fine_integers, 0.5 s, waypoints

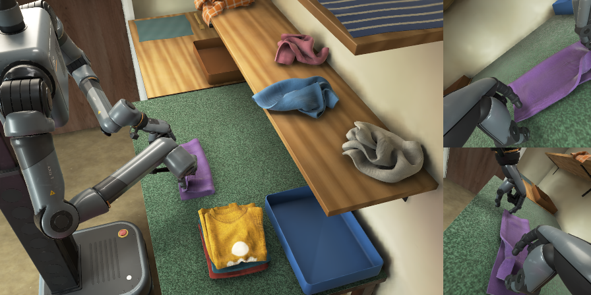R 426 -160 64, 2 4 -100, 33 94 4, 22, tips 17 20 123, 26 73 125, 6 43 75, -13 40 66. L 389 48 41, 5 0 -100, -99 -14 -5, 22, tips 17 -20 124, 26 -73 125, 6 -44 75, -13 -40 66. Base. Camera 302 -1092 1070, 19 71 -68, 96 -28 -2
42580,-15958,6399,5232,30852,623,2201,1669,1976,12337,2591,7318,12506,560,4336,7530,-1312,4031,6623,38878,4783,4103,-23471,20352,-619,2177,1727,-1997,12364,2587,-7271,12472,560,-4377,7471,-1312,-4035,6644,0,0,0

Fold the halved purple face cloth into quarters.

42377,-16190,6947,5233,30867,628,2230,1641,1987,12326,2580,7352,12509,560,4338,7542,-1349,4027,6635,38266,4912,4493,-23435,20375,-634,2445,1627,-1697,12364,2587,-7571,12472,560,-4381,7415,-1332,-4114,6648,-1,0,2
